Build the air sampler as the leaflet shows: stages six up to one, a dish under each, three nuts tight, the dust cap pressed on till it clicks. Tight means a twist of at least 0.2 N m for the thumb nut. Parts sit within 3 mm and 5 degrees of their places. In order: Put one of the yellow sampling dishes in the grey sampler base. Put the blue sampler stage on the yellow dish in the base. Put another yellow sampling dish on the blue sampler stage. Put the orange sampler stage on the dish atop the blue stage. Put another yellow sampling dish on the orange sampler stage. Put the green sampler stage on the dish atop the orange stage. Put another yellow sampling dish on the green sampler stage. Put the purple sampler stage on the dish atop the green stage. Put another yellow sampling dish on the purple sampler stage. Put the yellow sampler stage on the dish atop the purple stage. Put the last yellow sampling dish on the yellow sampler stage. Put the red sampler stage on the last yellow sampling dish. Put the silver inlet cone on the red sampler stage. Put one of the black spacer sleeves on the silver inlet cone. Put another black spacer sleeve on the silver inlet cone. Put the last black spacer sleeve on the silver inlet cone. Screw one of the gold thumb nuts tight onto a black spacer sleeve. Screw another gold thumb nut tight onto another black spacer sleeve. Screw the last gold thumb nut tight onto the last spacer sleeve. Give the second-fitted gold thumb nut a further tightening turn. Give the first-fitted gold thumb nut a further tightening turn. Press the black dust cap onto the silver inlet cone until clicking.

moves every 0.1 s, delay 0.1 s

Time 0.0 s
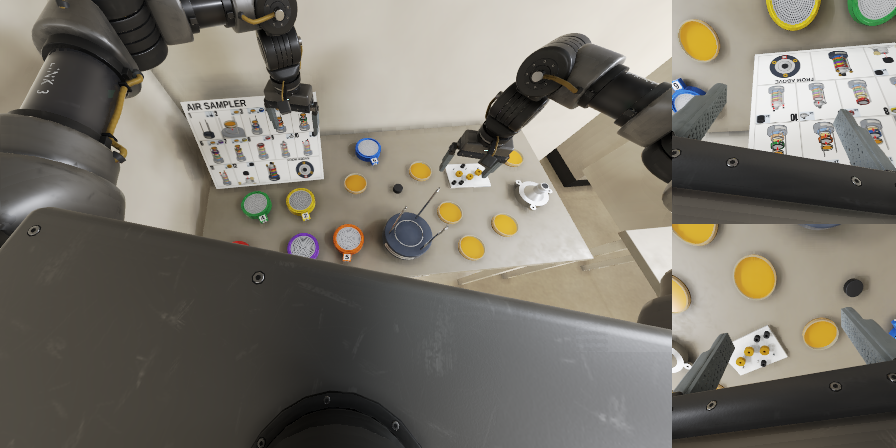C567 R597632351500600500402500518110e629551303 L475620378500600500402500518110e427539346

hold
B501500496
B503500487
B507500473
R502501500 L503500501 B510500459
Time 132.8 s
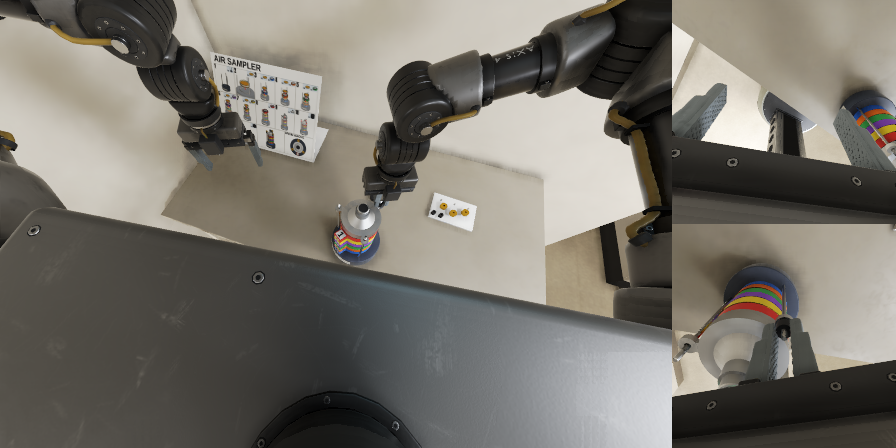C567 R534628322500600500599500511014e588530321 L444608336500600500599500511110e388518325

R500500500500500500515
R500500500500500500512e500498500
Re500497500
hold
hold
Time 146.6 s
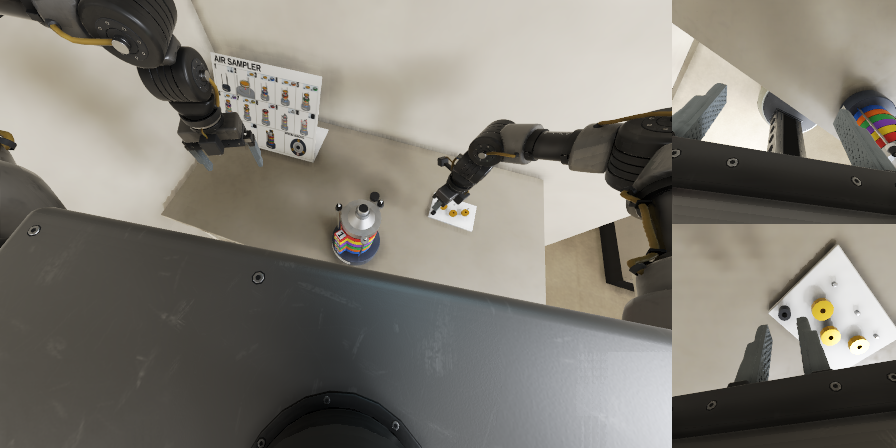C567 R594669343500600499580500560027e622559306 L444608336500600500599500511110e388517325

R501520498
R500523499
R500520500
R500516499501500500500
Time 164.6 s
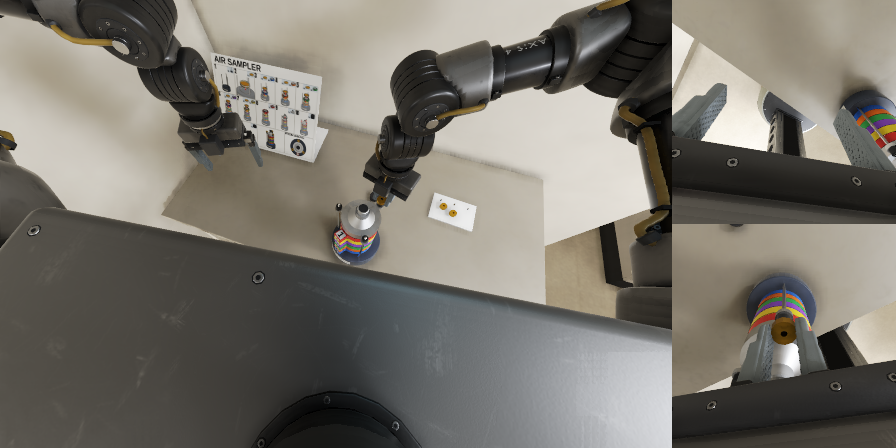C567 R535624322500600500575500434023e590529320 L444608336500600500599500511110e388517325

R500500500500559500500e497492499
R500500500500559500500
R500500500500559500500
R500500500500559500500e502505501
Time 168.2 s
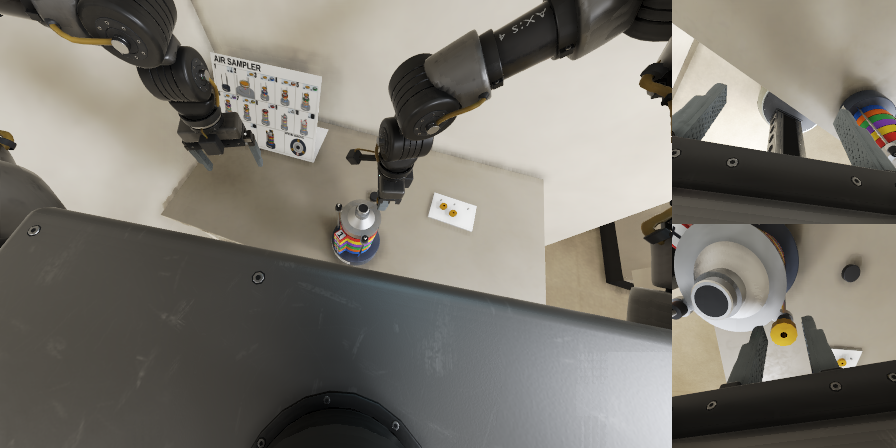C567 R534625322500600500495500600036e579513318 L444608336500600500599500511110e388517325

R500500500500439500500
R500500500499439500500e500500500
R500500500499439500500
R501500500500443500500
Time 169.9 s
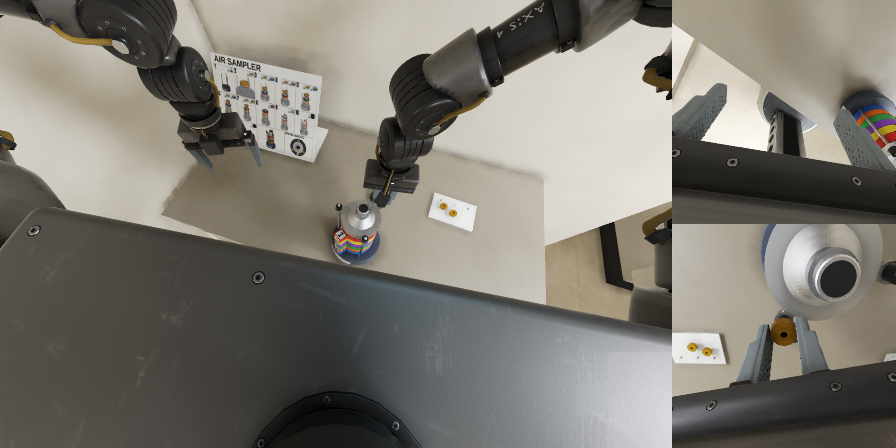C567 R535625322500600500401500513025e577510317 L444608336500600500599500511110e388517325

R500500500501553500500
R500500500501560500500
R500500500500561500500e506507502
R500500500500561500500
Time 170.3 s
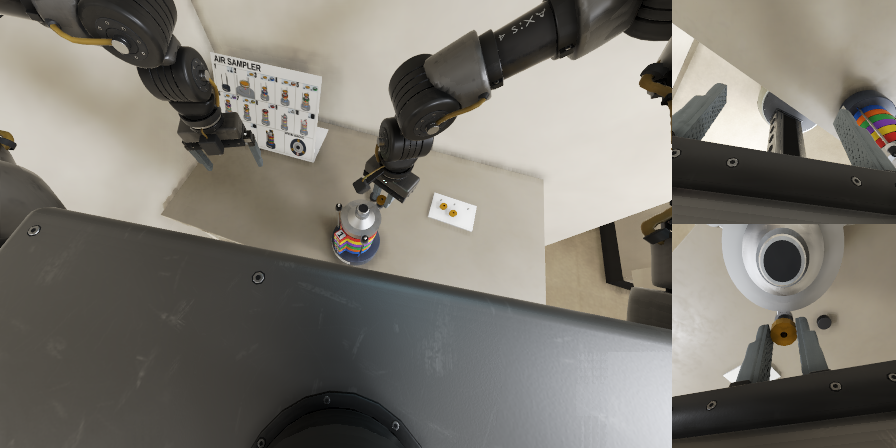C567 R535625322500600500433500574025e579513318 L444608336500600500599500511110e388517325

R500500500500560500500
R500500500500561500500
R500500500500561500500e505507501
R500500500500561500500
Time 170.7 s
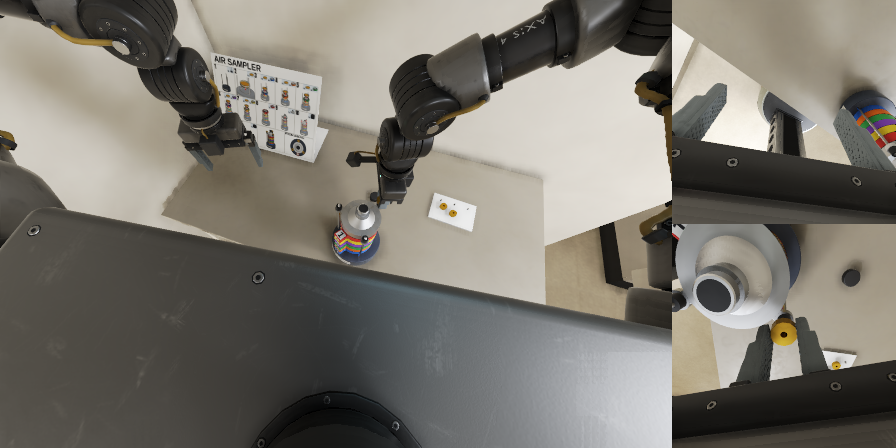C567 R535625322500600500508500600025e582516319 L444608336500600500599500511110e388517325

R500500500500560500500
R500500500500560500500
R500500500500561500500
R500500500500561500500e503507501
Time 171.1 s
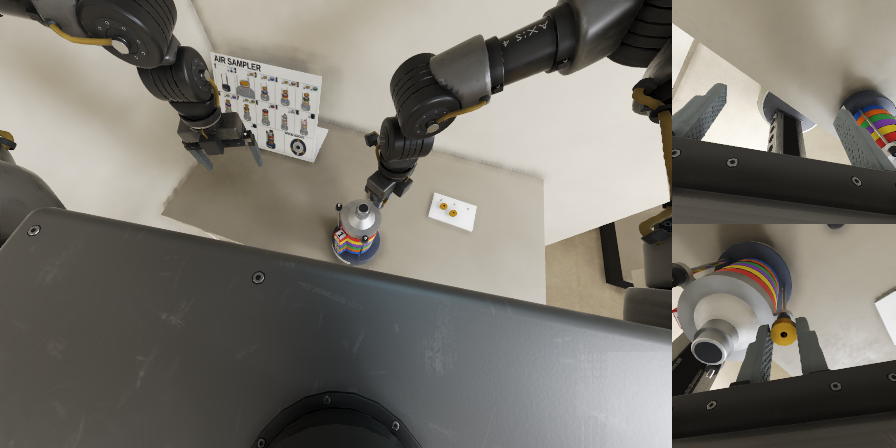C567 R535625322500600500579500562025e585519319 L444608336500600500599500511110e388517325

R500500501500561500500
R500500501500561499500
R500500501500561499500
R500500501500560500500e503508501
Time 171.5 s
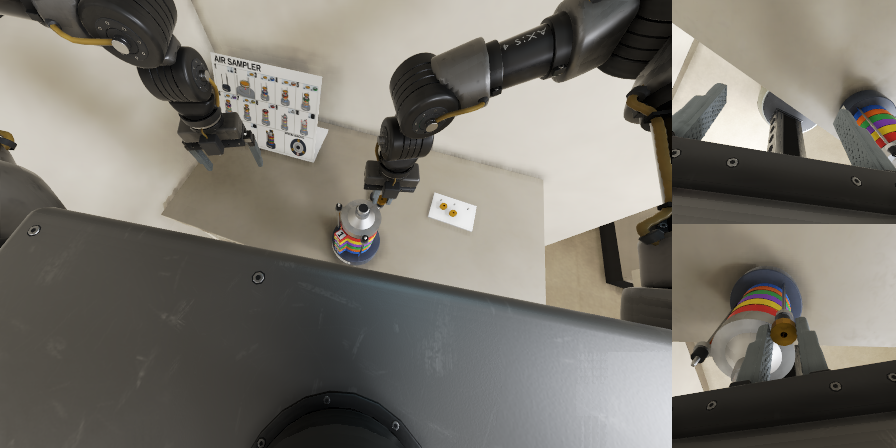C567 R535625322500600499599500484025e586523320 L444608336500600500599500511110e388517325

R500500500501561500500
R500500499500561500500
R499500499500561500500
R499500499500561500500e502506500
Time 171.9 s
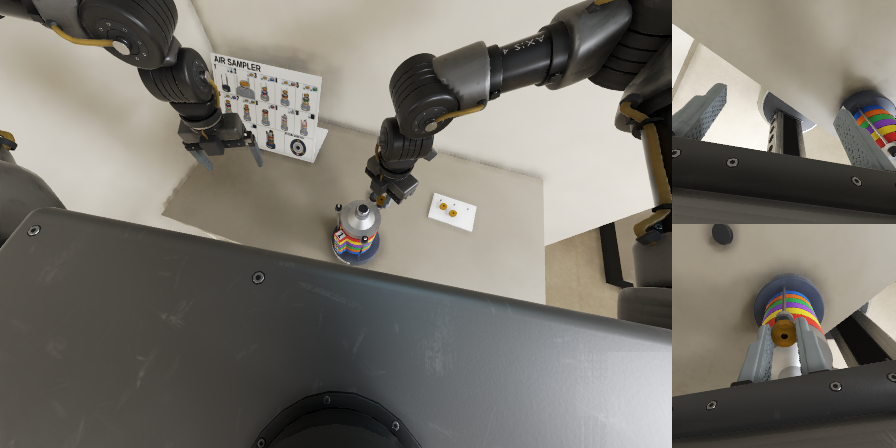C567 R535625322500600500555500416023e588527320 L444608336500600500599500511110e388517325

R499500500500560500500
R499500500500560500500
R499500500500560500500
R499500500500561500500e502506501
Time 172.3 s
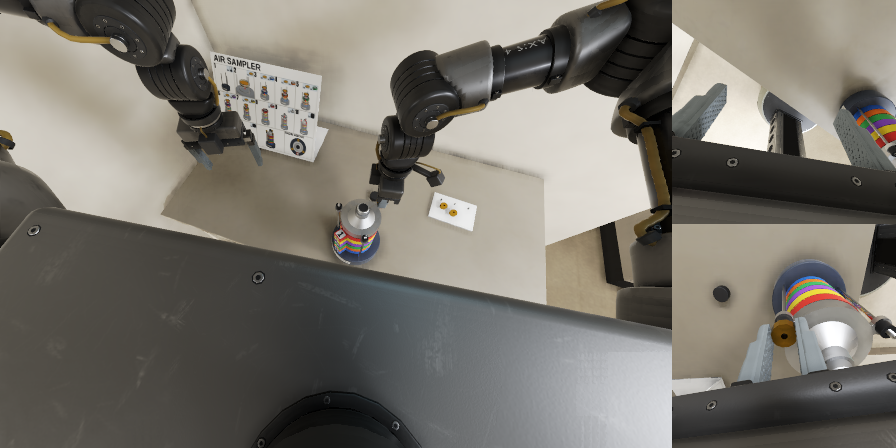C567 R535624322500600500476500403023e589529320 L444607336500600500599500511110e388517325

R499500501500561500500e497495500
R499500501500561500500
R499500501500548500514e499499500
R499500502500526500513
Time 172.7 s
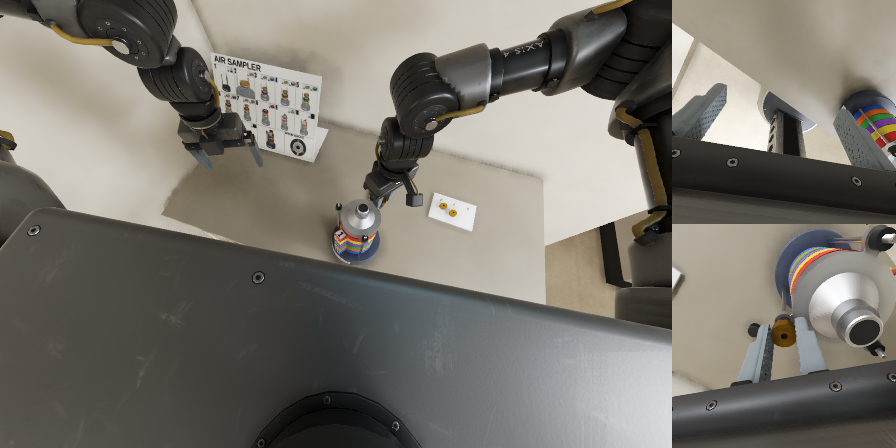C567 R535625322500600500413500451023e589530321 L444608336500600500599500511110e388517325

R499500502500508500500
hold
R500500498500487500500
R501499498500465500500
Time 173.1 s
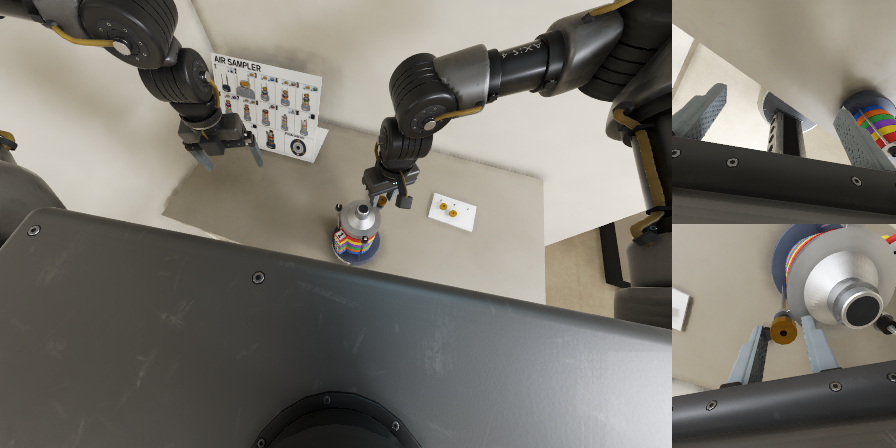C567 R534625322500600500407500463036e589530320 L444608336500600500599500511110e388517325

R501499499500447500500e496491499
R500500500500440500500
R500500501500439500500
R500500500500438500500e495490499
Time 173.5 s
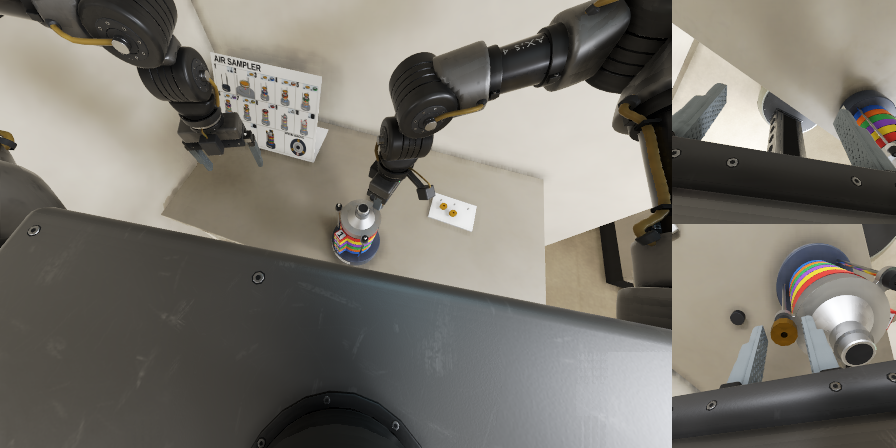C567 R534625322500600500452500412036e588527320 L444608336500600500599500511110e388517325

R500500500500439500500
R500499500500439500500
R500500500500438500500
R500500500500438500500e496491499
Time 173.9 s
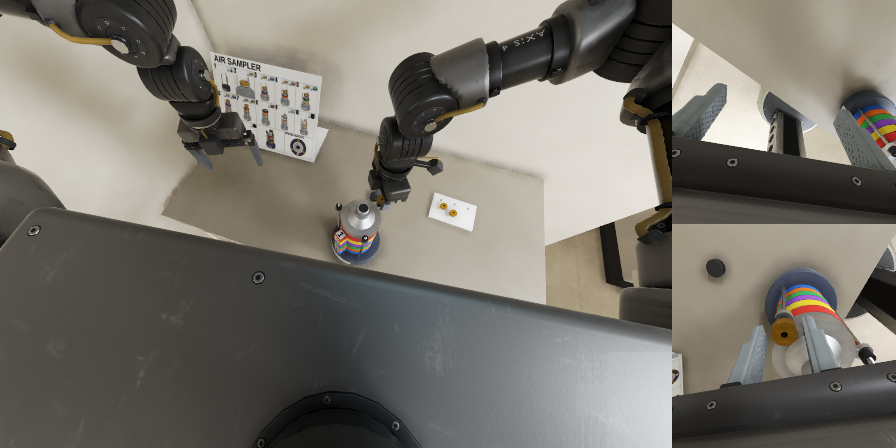C567 R534625322501600500533500406036e587524320 L444608336500600500599500511110e388517325

R500500500500439500500
R500499500500439501500
R501500499500439500500e497491499
R501500500500438500500
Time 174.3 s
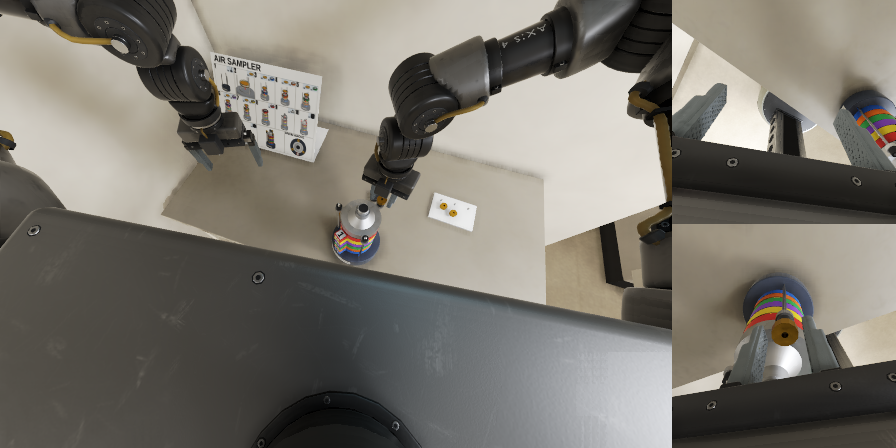C567 R535625322500600500592500461036e585521319 L444608336500600500599500511110e388517325

R500500500500438500500e493488498
R499500500499439500500
R500499500500439500500
R500499500500439500500
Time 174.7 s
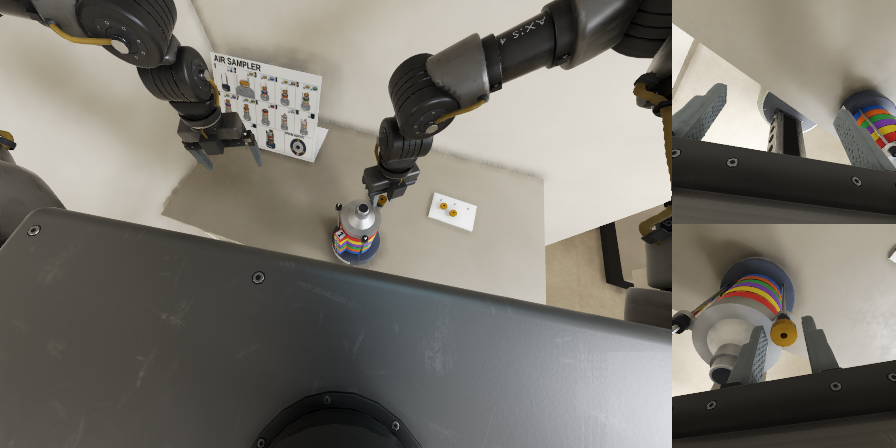C567 R534625322501600500591500542036e582517319 L444608336500600500599500511110e388517325

R501500499500439500500e493490498
R500500499500438500500
R500500500499439501500
R500500500499439501500
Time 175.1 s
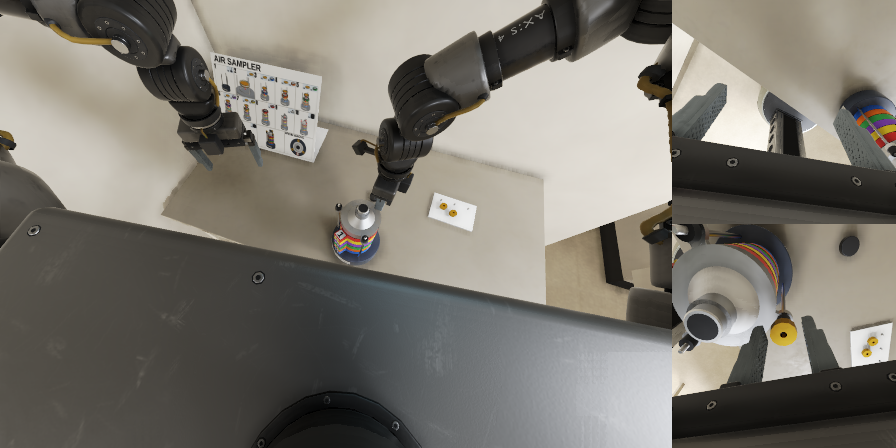C567 R534625322500600500529500596036e580514318 L444608336500600500599500511110e388517325

R500499500500439500500e494491498
R500500500500439500500
R500500500500438500500e496496499
R500500500500439500500e501501500
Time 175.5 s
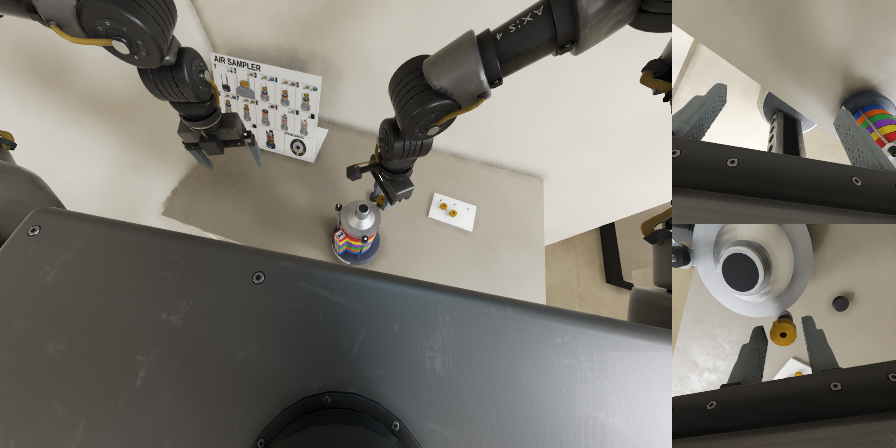C567 R534625322500600500449500586036e578511317 L444608336500600500599500511110e388517325

R500499500500439500500
R501500500500438500500
R501500500500451500500
R500500499500474500500
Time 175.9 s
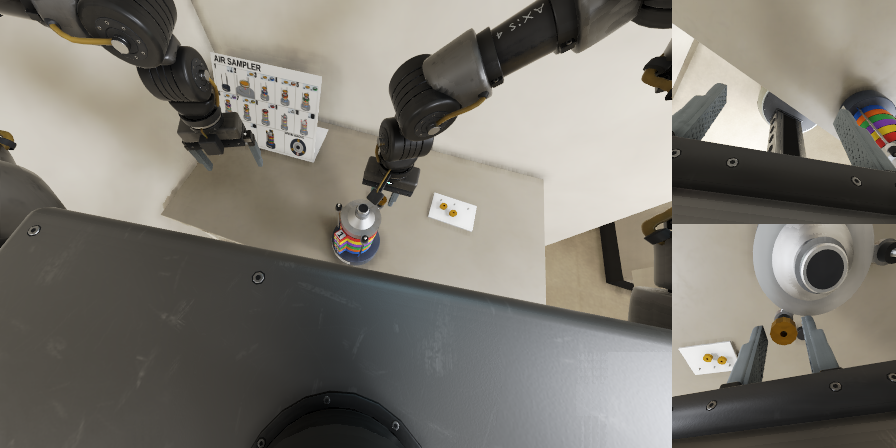C567 R535625322500600500402500521036e577510317 L444608336500600500599500511110e388517325

hold
hold
hold
R500500500500500500464
hold
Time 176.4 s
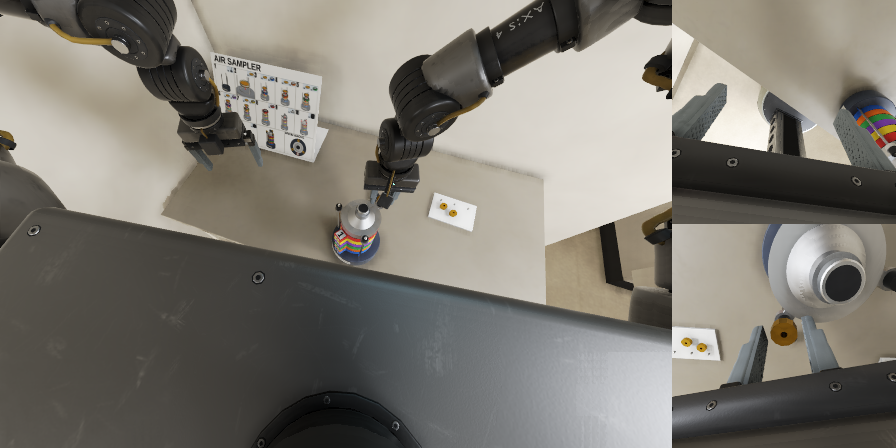C567 R535625322500600500400500507036e577510317 L444608336500600500599500511110e388517325

hold
hold
hold
hold
R500500500500513500500
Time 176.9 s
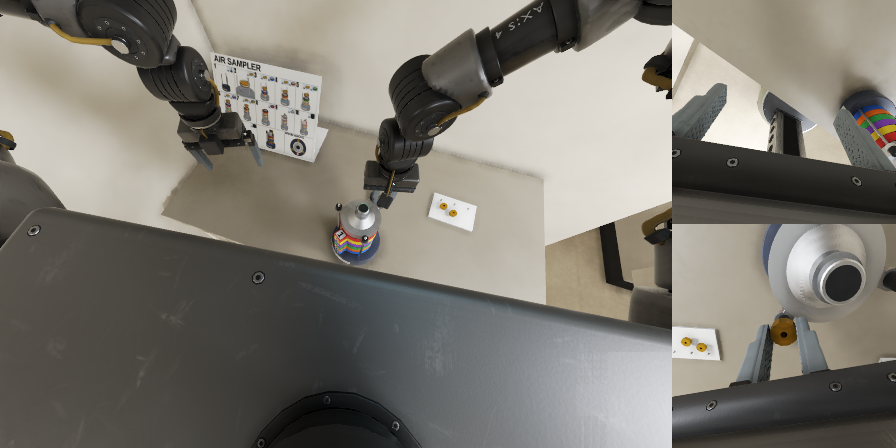C567 R535625322500600500400500507025e576510317 L444608336500600500599500511110e388517325

R500500500500535500500e503503501
R500500500500553500500
R500500500500559500500
R500500500500560500500
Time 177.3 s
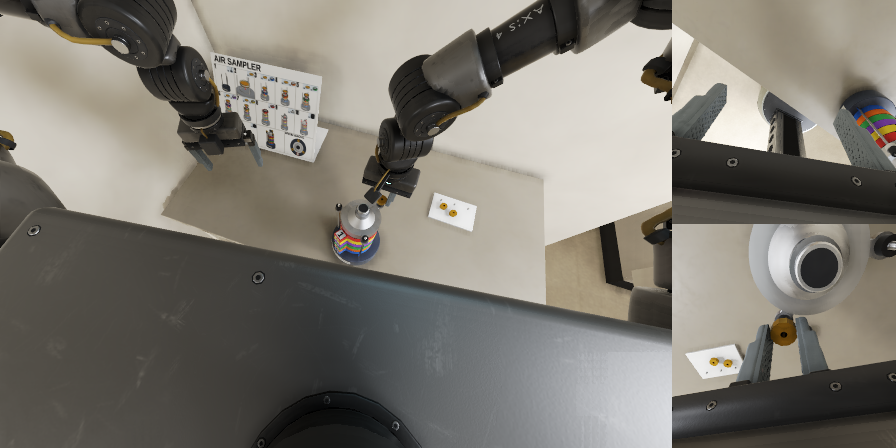C567 R535625322500600500407500536025e578511317 L444608336500600500599500511110e388517325

R500500500500561500500e506507502
R500500500500562500500
R500500500500562500500
R500500500500561500500
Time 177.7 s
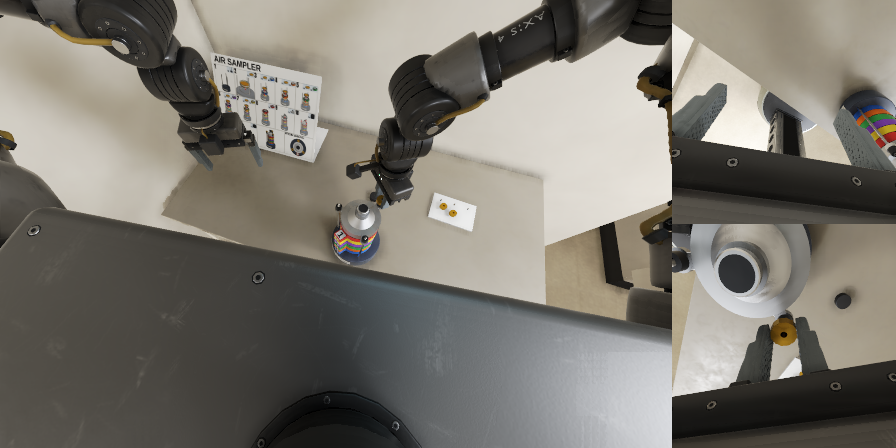C567 R535625322500600500473501596025e580514318 L444608336500600500599500511110e388517325

R500500500501561500500e505507501
R500500500501561500500
R500500500500562500500
R500500500500561500500
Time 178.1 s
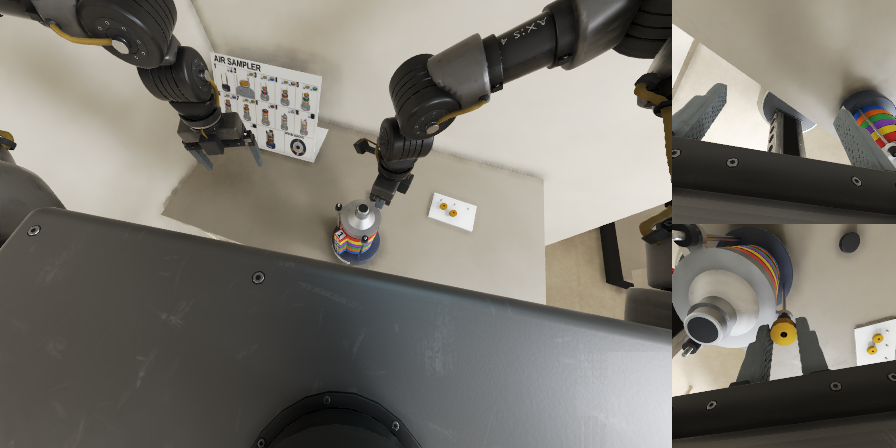C567 R535625322500600500553500585025e583517319 L444608336500600500599500511110e388517325

R500500500500561500500e503506501
R500500501500561500500
R500500501500561500500
R500500501500562500500
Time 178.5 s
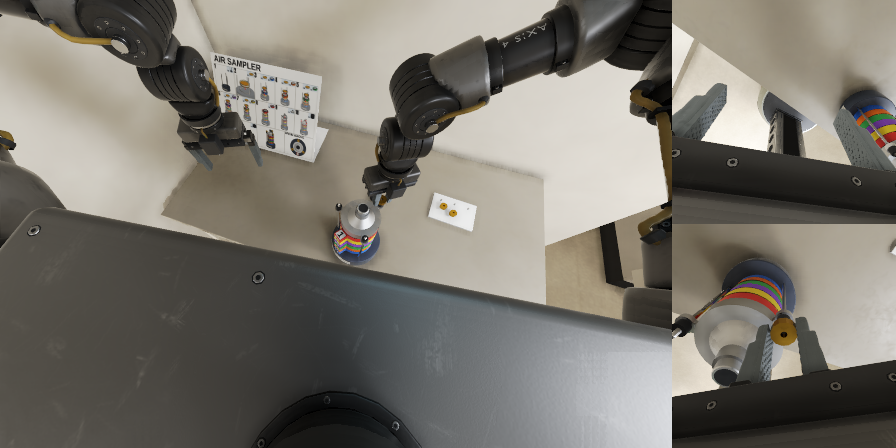C567 R534625322500600500598500518025e585521319 L444608336500600500599500511110e388517325

R500500501500562500500
R500500501500561499500e502506501
R500500500500561499500
R500500500500561499500
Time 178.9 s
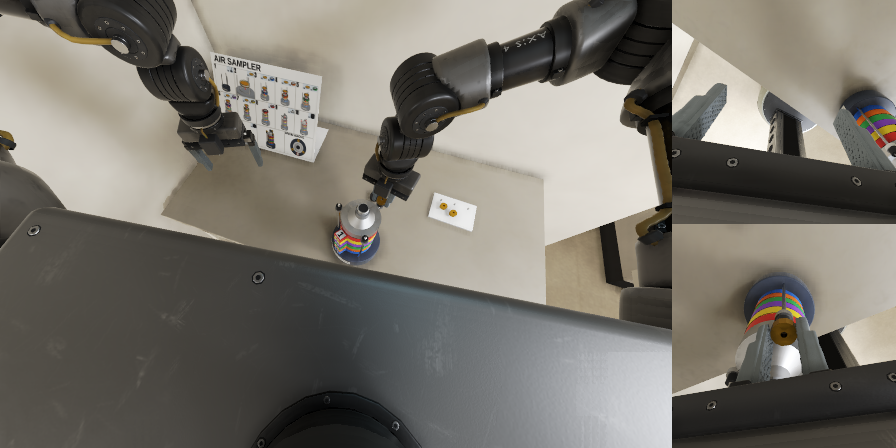C567 R534625322500600499579500439025e587525320 L444608336500600500599500511110e388517325

R499500499500561500500
R499500500501561500500e503507501
R499500500501562500500
R499500500500561500500
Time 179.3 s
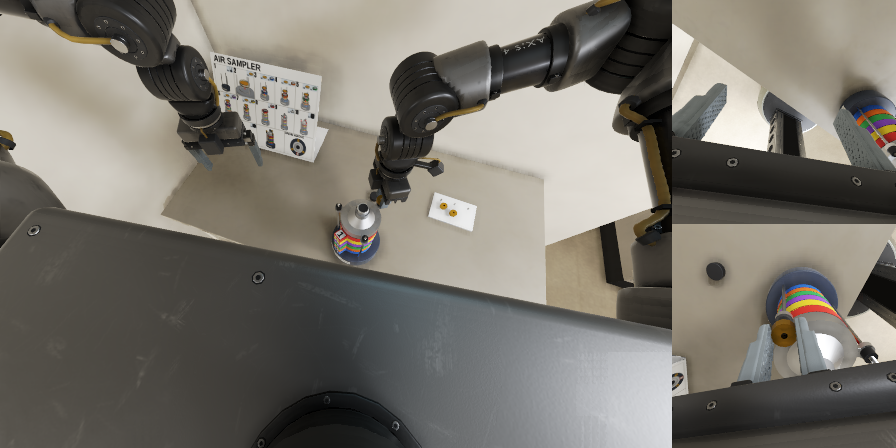C567 R535625322500600500509500400023e588528320 L444608336500600500599500511110e388517325

R499500500500561500500e504509501
R499500501500562500500
R499500501500562500500e500503500
R499500501500549500514
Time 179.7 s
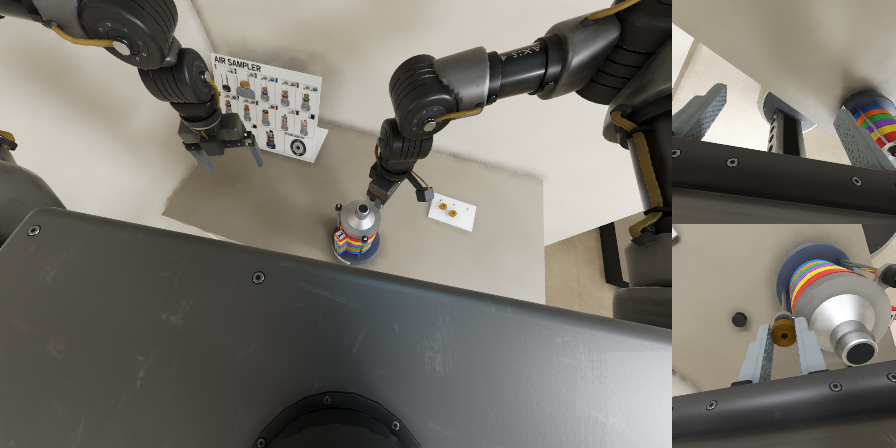C567 R535626322500600500440500420023e590532321 L444608336500600500599500511110e388517325

R499500501501527500513e499497500
hold
hold
hold
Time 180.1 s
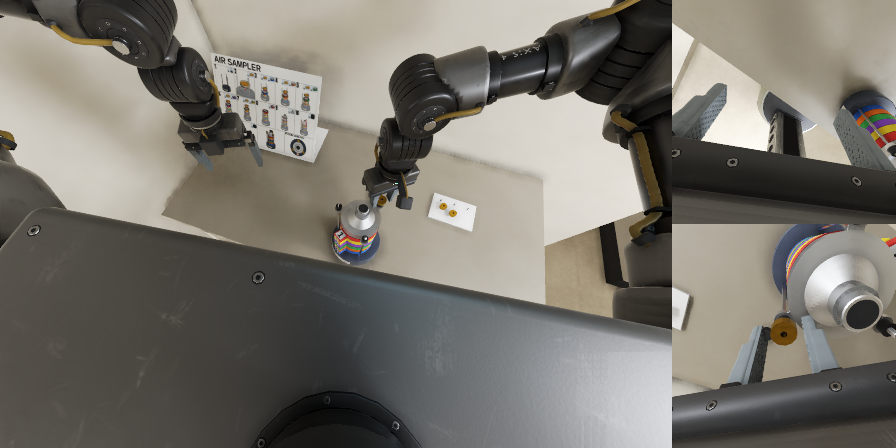C567 R534626322500600500407500463037e590532320 L444608336500600500599500511110e388517325

hold
R501499499500487500500
R500500500499465500500
R500500500499448500500e496491499
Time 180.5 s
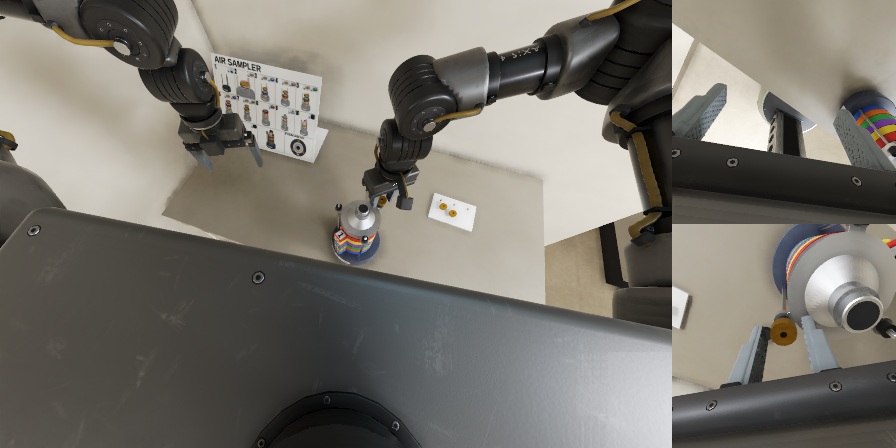C567 R534626322500600500409500459036e589532321 L444608336500600500599500511110e388517325

R500500500500440500500
R500499500500439500500
R500499500500438500500
R500500500500438500500e496492500
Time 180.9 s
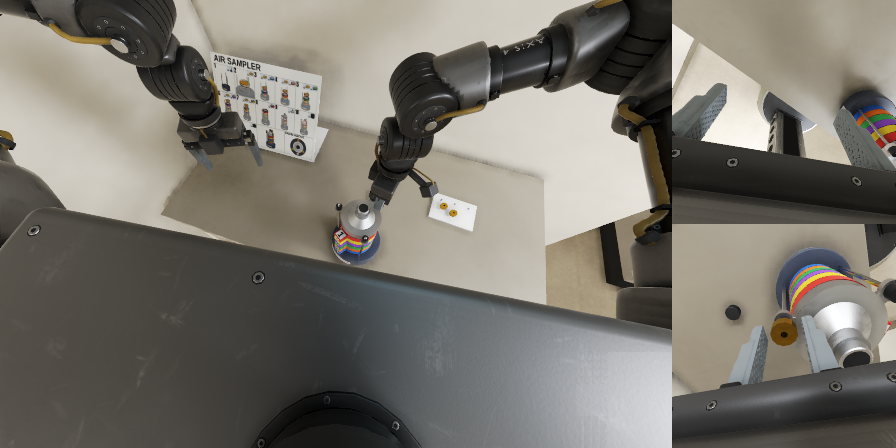C567 R535625322500600500462500407036e588528320 L444608336500600500599500511110e388517325

R501500500500439500500
R500500500500439500500e496489499
R500500500500439500500
R500500499500438500500
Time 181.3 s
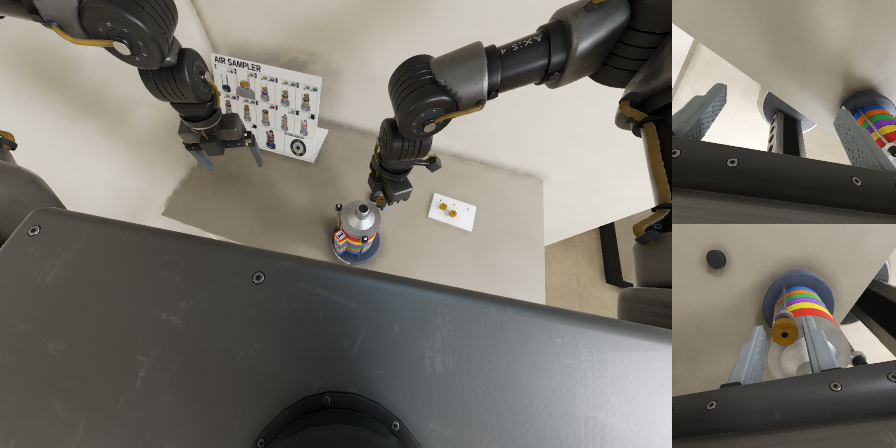C567 R534626322500600500543500410036e587525320 L444608336500600500599500511110e388517325

R501499500500439500500e496491499
R500500500500439500500
R500500500500439500500
R500500500499438500500e495490498
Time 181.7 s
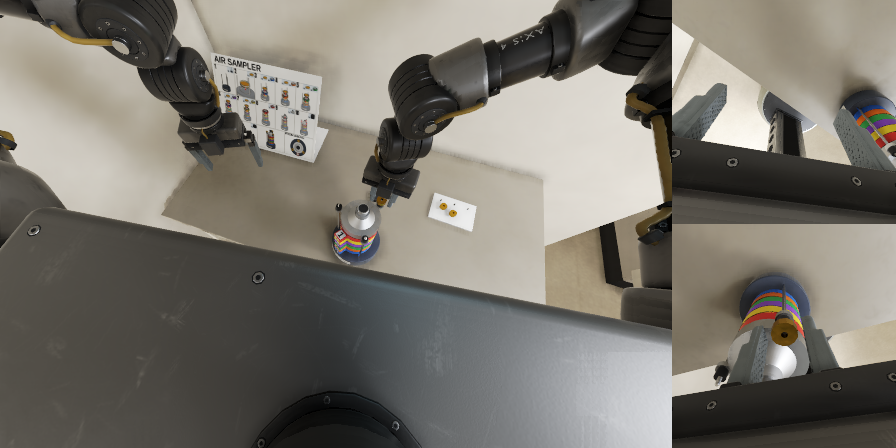C567 R535625322501600500596499471036e585522320 L444608336500600500599500511110e388517325

R500499500499438500500
R500500500500439501500
R500500499500439501500e494490498
R501500500500439500500
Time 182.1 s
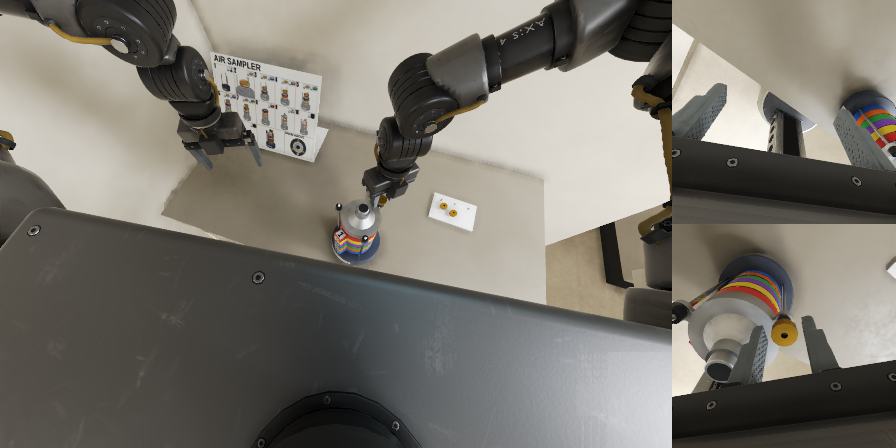C567 R534625322500600500585500552036e583518319 L444608336500600500599500511110e388517325

R500499500500439500500
R499500500500439500500
R500500499500439500500
R500500499499439500500e493491498
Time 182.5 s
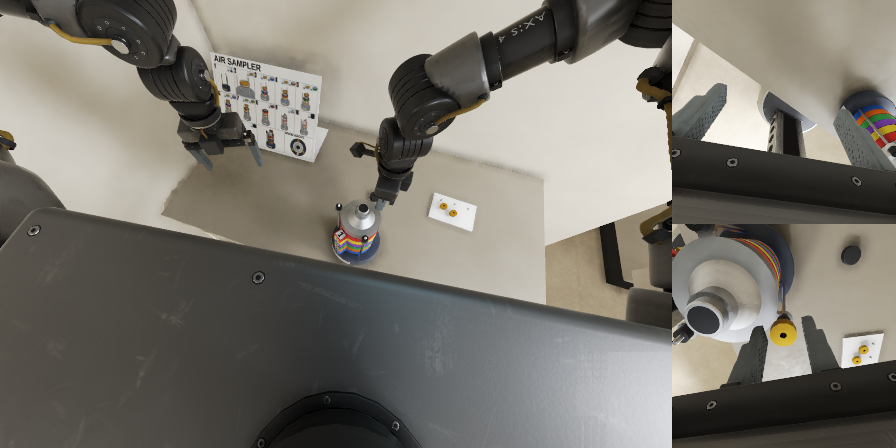C567 R534625322500600500519500598036e580514318 L444608336500600500599500511110e388517325

R501499500499439500500
R501500500500438500500
R500500500500438501500e493490497
R500500500500439500500
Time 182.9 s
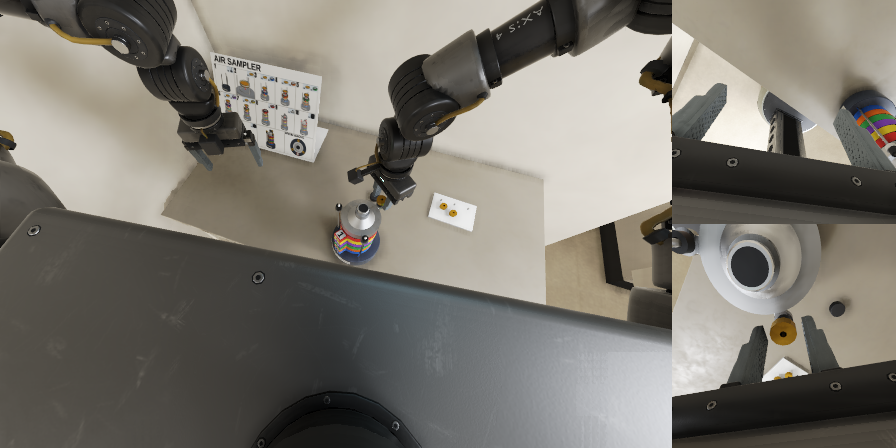C567 R535625322501600500440500580036e578511317 L444608336500600500599500511110e388517325

R500499500500438500500
R500500499499451500500
R500500500499474500500
R500500500500492500500
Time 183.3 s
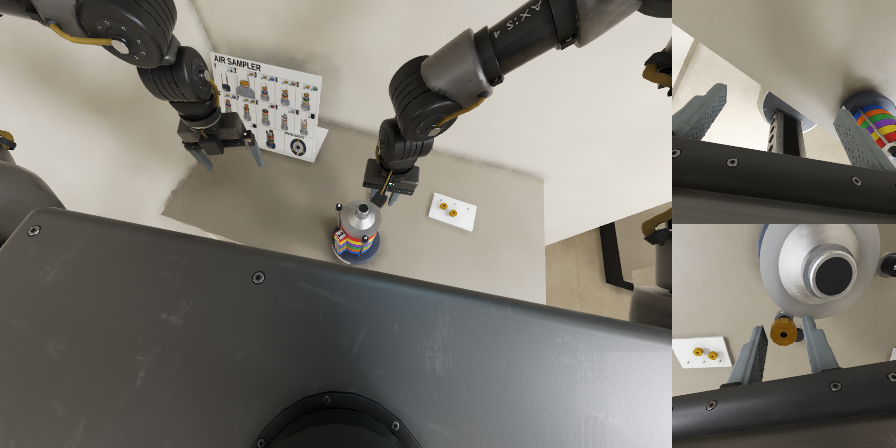C567 R535625322500600500401500514036e575508316 L444608336500600500599500511110e388517325

hold
hold
R500500500500500500464
hold
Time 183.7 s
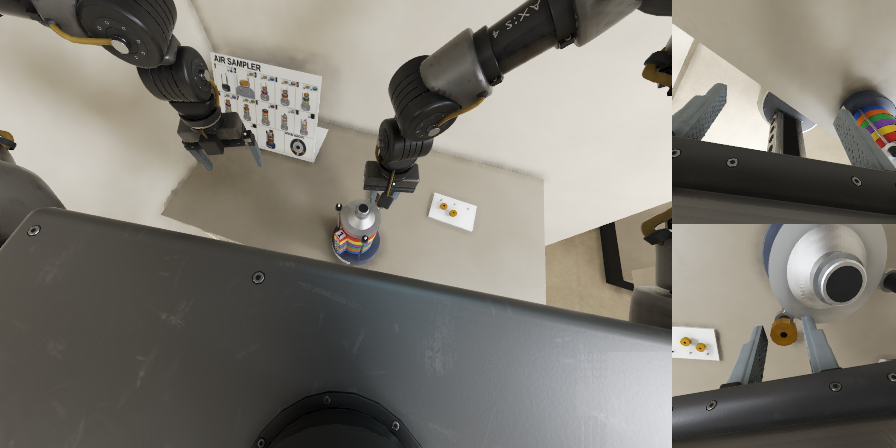C567 R534625322500600500400500506036e574508316 L444608336500600500599500511110e388517325

hold
hold
R500500500500504500500
R500500500500524500500
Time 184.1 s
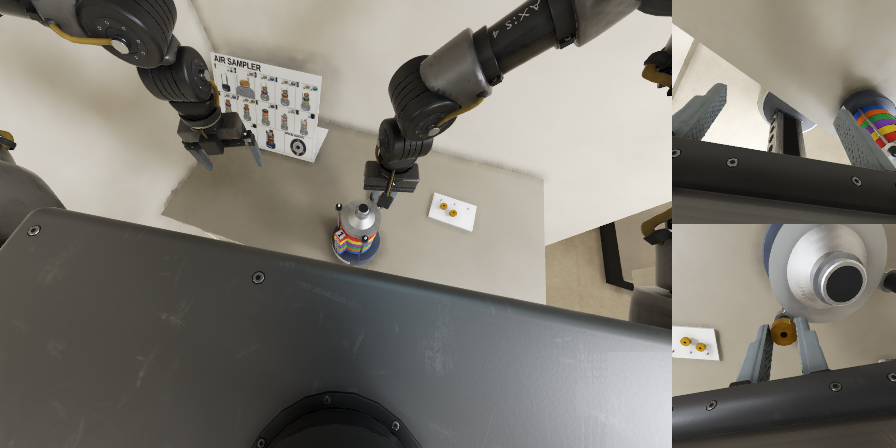C567 R535625322500600500400500506025e574508316 L444608336500600500599500511110e388517325

R500500500500545500500e506505502
R500500500500558500500
R500500500500561500500
R500500500500561500500e507507502
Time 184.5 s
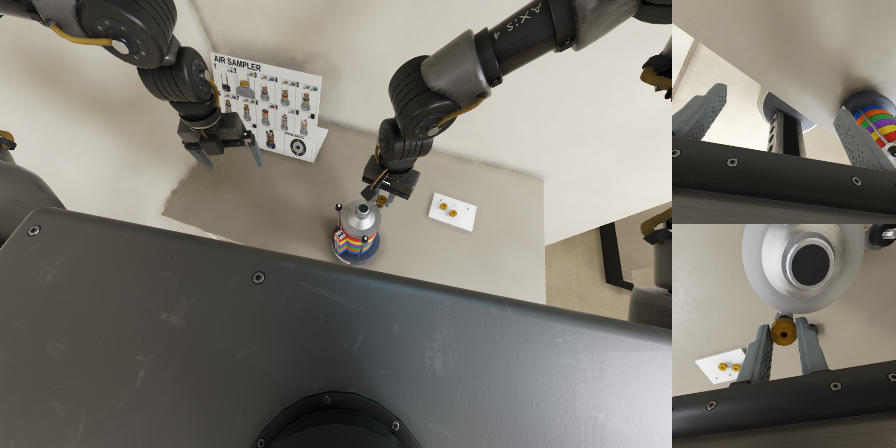C567 R535625322500600500415501553025e576510317 L444608336500600500599500511110e388517325

R500500500500561500500
R500500500501561500500
R500500500501561500500
R500500500500562500500e507509502
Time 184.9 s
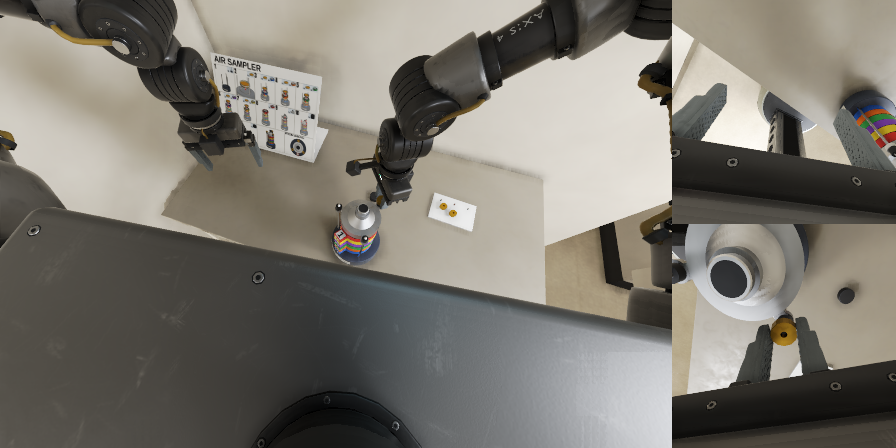C567 R535625322500600499472501596025e579513318 L444608336500600500599500511110e388517325

R500500500500562500500
R500500500500561500500
R500500500500561500500e505507501
R500500500500561500500
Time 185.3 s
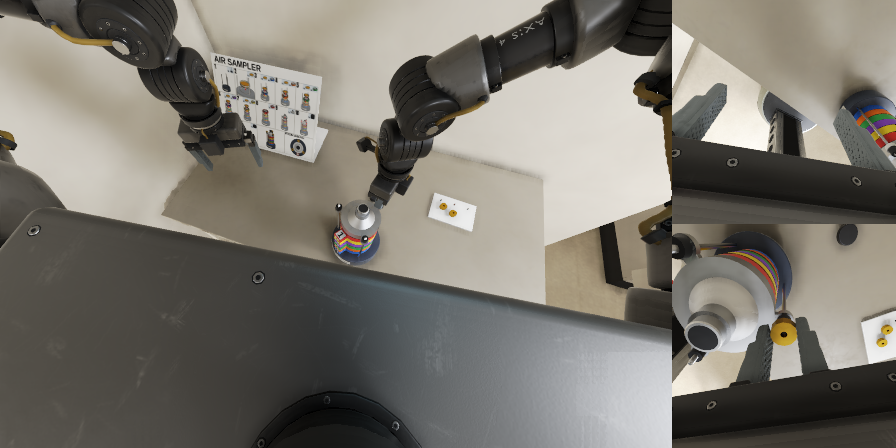C567 R535625322500600500561500579025e582517319 L444608336500600500599500511110e388517325

R500500500500561500500
R500500500500561500500
R500500500500561500500e503507501
R500500501500561499500
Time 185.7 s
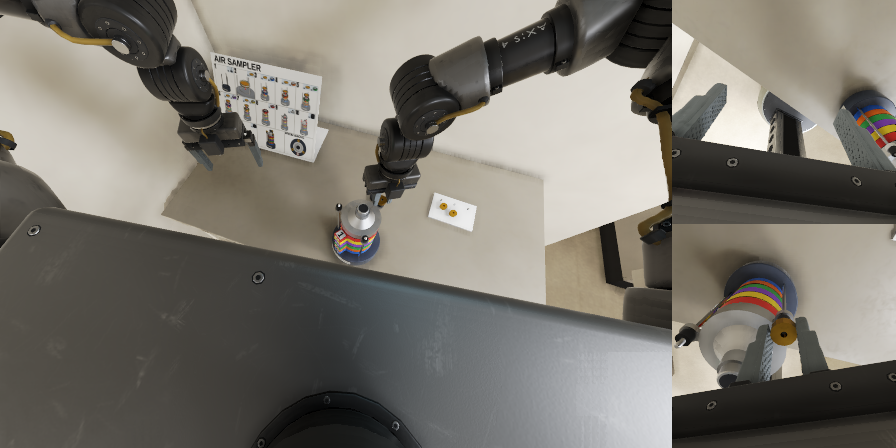C567 R535625322500600500600500508025e585520319 L444608336500600500599500511110e388517325

R500500501500561499500
R500500500500562500500
R500500500500562500500e505508501
R500500500500562500500
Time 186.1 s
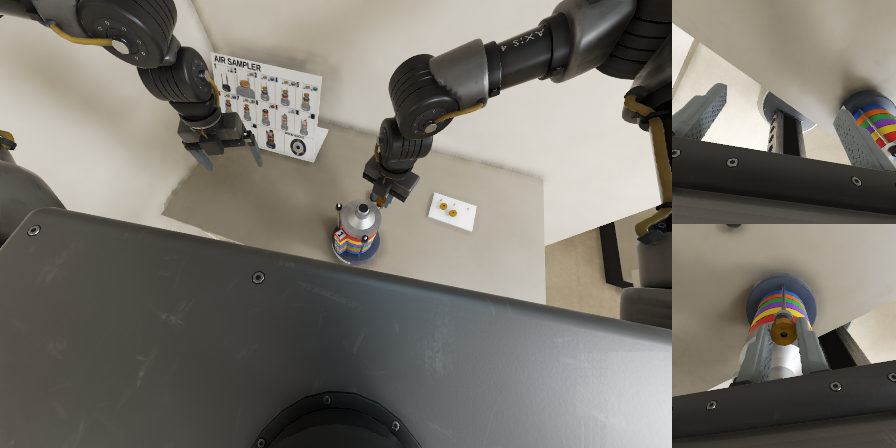C567 R535625322500600500573500432025e586524320 L444608336500600500599500511110e388517325

R500500500500561500500
R500500500500562500500
R500500500500561500500e502506500
R500500500500561500500
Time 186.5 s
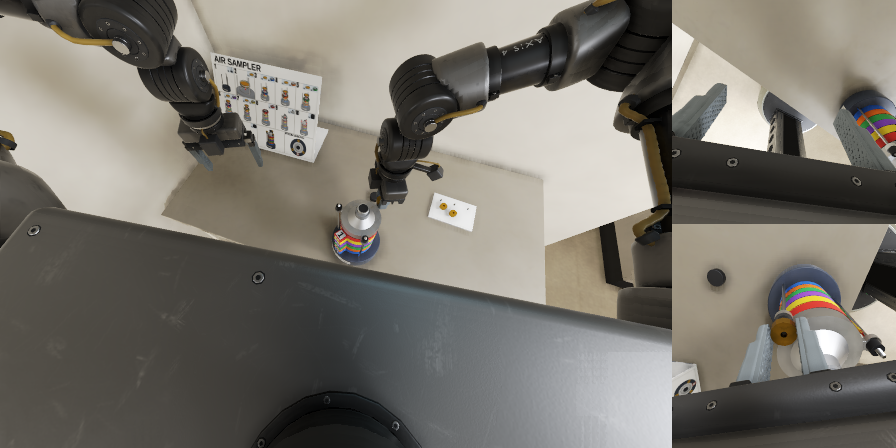C567 R535626322500600500498500400025e588527320 L444608336500600500599500511110e388517325

R500500500500562499500
R500500500500562500500
R500500500500557500500
R500500500500537500500e500502500
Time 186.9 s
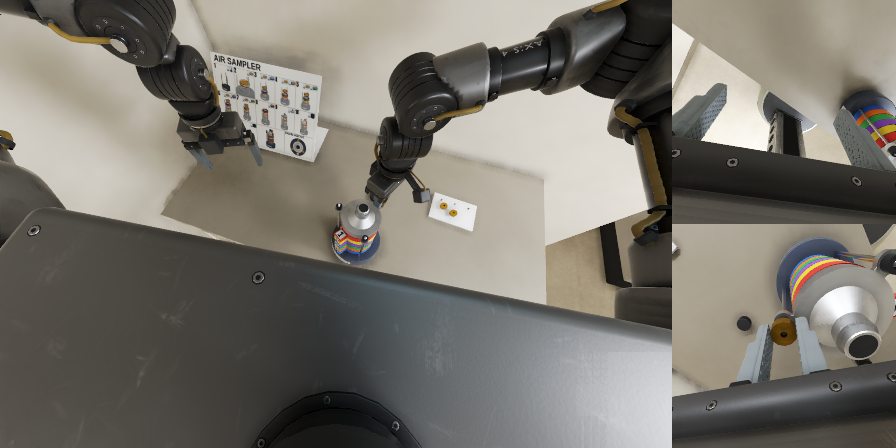C567 R535625322500600500425500434025e589530320 L444607336500600500599500511110e388517325

R500500500500516500500
hold
hold
hold
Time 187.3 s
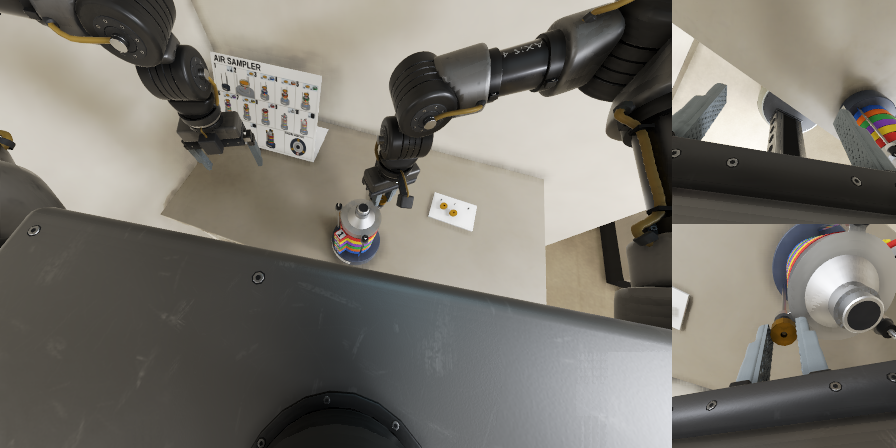C567 R535625322500600500407500463025e589530320 L444607336500600500599500511110e388517325

R500500500500500500514
R500500500500500500511
hold
hold
hold
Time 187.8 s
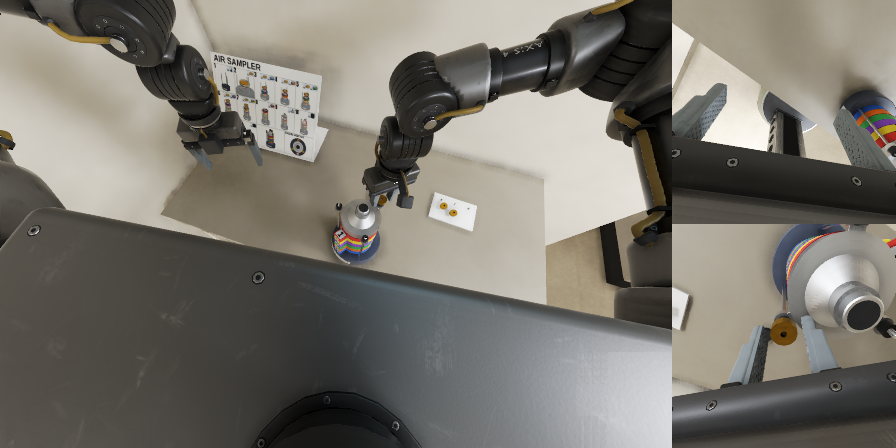C567 R534625322500600500407500463036e589530320 L444607336500600500599500511110e388516325

hold
R502494500500499500500
R506484501500497500500
R516480505500488500504
R530487510500474500500
